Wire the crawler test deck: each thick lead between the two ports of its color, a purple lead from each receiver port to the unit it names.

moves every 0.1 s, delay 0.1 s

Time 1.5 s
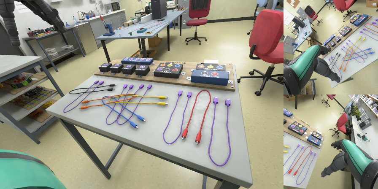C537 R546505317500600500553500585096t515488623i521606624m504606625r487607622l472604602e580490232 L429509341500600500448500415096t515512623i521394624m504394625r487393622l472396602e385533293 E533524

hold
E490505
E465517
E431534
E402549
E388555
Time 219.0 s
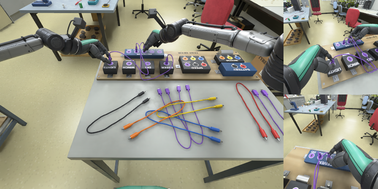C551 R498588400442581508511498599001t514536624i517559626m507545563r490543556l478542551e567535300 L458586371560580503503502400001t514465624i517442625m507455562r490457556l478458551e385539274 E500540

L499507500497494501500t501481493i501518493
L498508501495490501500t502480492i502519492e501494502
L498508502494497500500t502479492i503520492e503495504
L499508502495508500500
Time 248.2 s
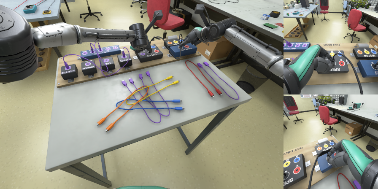C551 R545585407445579528542497591000t516538623i517559625m507545563r490543556l478542551e589552290 L503589397550579535558499419000t517462624i517442625m506455563r490457556l478458551e437529301 E500540

Rt500498500i500501500 Lt500502500i500499500
R499499500499499498500t500498500i500502500 L501499501499501501500t500502500i500498500
R498496501497497491500t500497500i500502500 L501496501498507507500t500502500i500497500
R497493502494493484500i499502499 L502493502495514512500e510493500
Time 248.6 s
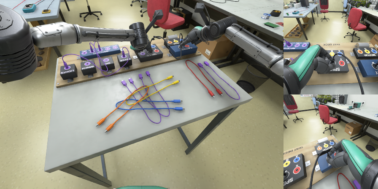C551 R545585406446580527542498591002t515536624i516561625m507545563r490543556l478542551e589551289 L503590396550580534558498418002t517465624i516440625m506455563r490457556l478458551e437528300 E500540

R496491503492491479500t500497500m500500502r500499502l500499501 L503490503494518516500t500502500
R496493503491491477500t500497500i500501500r500498504l500499503 L503490502494519517500t499502500m500501505r500501502l500501501
R496493503491492477500t500497501m500499507r500497505l501498506 L504491501494519517500t499503500m500501504r500502506l501502505
R496493503491492477500m500499504r500499506l500500504 L504492502494519517500i499499500m500499506r500502504l501503505
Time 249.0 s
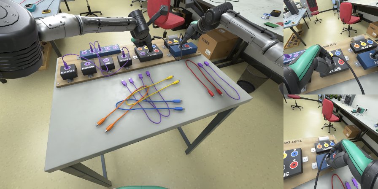C551 R544583406466593514531497595006t515532624i515563625m507545565r490542558l478541552e581545294 L504587397539590518539502408006t516467624i516437625m506456564r490457556l478458551e442526300 E500540

R496493503491491477500r500499504l500500502 L505491503494519517500m500500505r500503504l501502506
R496494503492491479500m499499504r500500504l500500502 L504492502494518516500m500500505r500501505l500500503
R498496501495494486500 L502496500496512510500m500501504l500499503e525511497
R499499500498498494500r500500502 Lm500500502l501500502
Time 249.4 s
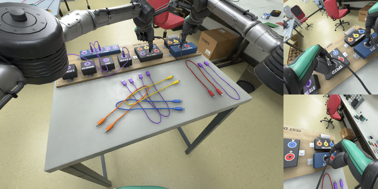C551 R544580407495600500519501598008t515530625i516563625m507543569r490540564l478540556e565537300 L505583397520598503514500401008t516469624i515436626m507456571r490460562l478461557e454530299 E500540

Rm500501502l500500502 Lm500500502r500500502l501500501
Lr500500501l500501501
Rm500501502
Rl501499501
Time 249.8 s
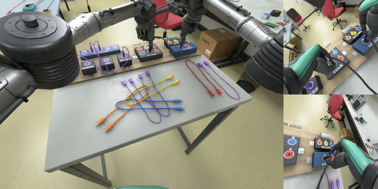C551 R544580407501600499517501599008t515530625i516563625m506543574r490540566l478540559e561536301 L505583397517599500510499400008t516469624i515436626m507457574r490460566l478461559e456531299 E500540

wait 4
R499500499
hold
hold
hold
R500499500t500506500i500496500 L500498501t500496500i501505500
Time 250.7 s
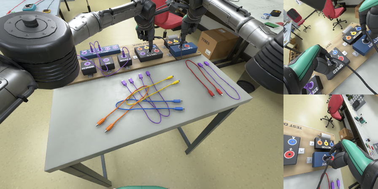C551 R544580407501600499517501599008t515530625i516563625m506543574r490540566l479539560e561536301 L505583397517599501510499400008t516469624i515436626m507457574r490460566l478461560e456531299 E500540

R499498500 L500496501
Ri500496500 L500497501i501506500
Rt500505500i500496500 Lt499497500i500506500
Rt500505500i501496500 Lt499497500i500505500
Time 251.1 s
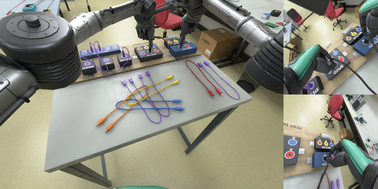C551 R543580407501600499517501599000t515536625i516559625m506544574r490540566l479539560e561536301 L505582398517599501510499400001t516466624i516442626m507457574r490460566l478461560e457531299 E500540

Rt500505500i501495500 Li501506500
R500503500t500500499i501495500 L500503500t500497500i501505499
R500507500t500507498i500495498 L500506500t500499500
Rt501515495i502488495m500500497r500500498l500500498 L500506500t501492498i502510497m500500498r500500498l501499499
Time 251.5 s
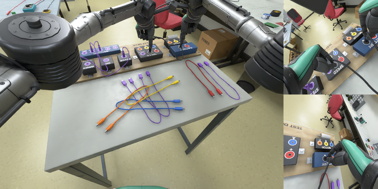C551 R543580407501600499517501599000t515538625i516556626m506544574r490540566l479539560e561536301 L505583398517599501510499400000t515464624i517447626m507457574r490460566l478461560e457531299 E500540

Rt502522492i503481492r500500497 L500505500t501486495i502515494m500500497r500500497l501499497
R501505500t503523491i504480491m500500497l501500497 Lt502481493i503519492m500500497
Rm500500497r500500497 Lt502479492i504521491m500500497r500500497l501500497
Rm500500497r500500497l501501497 Li504520491m500500497r500500497
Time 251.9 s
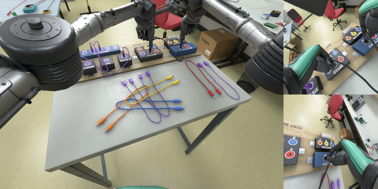C551 R543580407500600499517501599000t515541624i516556625m506544571r490540563l479539557e561536301 L505583398517598501510499400000t515464624i517449625m507457571r490460563l479460557e457532299 E500540

Rm500500497 Lm500500497l500500498
Rm500500497r500500497l500500498 L499505501m500500497r500500497l500500498
R501507500m500500497l500500498 L499506501
R502508500m500500497r500501497l500500498 L499508501t503479492m500500497r500499497l500499498
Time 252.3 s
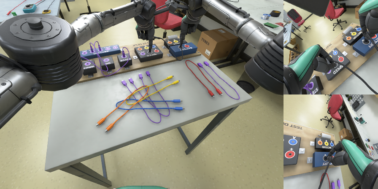C551 R543580407500600499517501599000t515541624i516556625m506544568r491540560l479540554e561536301 L505583398517598501510499400000t514464624i517450625m507456567r490460560l479460554e457532299 E500540

R503509500 L499509502
R503510501m500500497l500501498 L499510502m500500497l500499498
R502512501r499501499 L500512502m500499498r499499499
R501514501 L500514501
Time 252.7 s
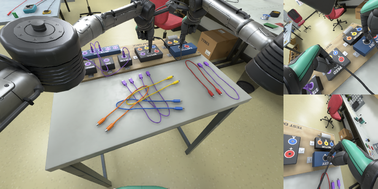C551 R544581407500600500517500599000t515541624i516556625m506544564r491541557l479540552e562537302 L505583399517598502510500400000t514464624i517450625m507456564r490459557l479459552e458533299 E500540

R501515501 L500515501
R502516502m500501499r500501499l500501499 L500517502m500499499r500499499l500499499
R502517502 L500518502498500501500
R501515502 L500519501
